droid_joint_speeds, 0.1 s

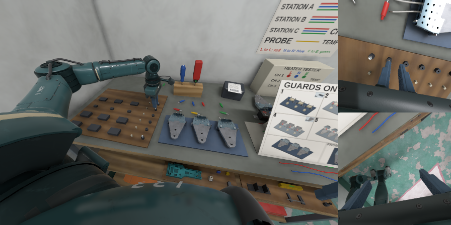R joints 66 77 -59 127 90 -99 48, 346 -319 110, 0 0 -100, 0 -100 0, 110. L joints 89 61 -92 94 89 -87 -39, 482 340 69, 1 0 -100, -96 -30 -1, 18. Torso joints 369. Base. Head 29 43. Camera 101 41 452, 64 36 -68, 49 -87 0

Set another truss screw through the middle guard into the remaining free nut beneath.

[0.00, -0.01, 0.00, -0.01, 0.00, 0.00, 0.00, 0.00, -0.13, -0.04, -0.02, -0.17, -0.06, 0.16, -0.13, 0.84, 0.001, 0.000, 0.000, 0.00, 0.00, 0.00]
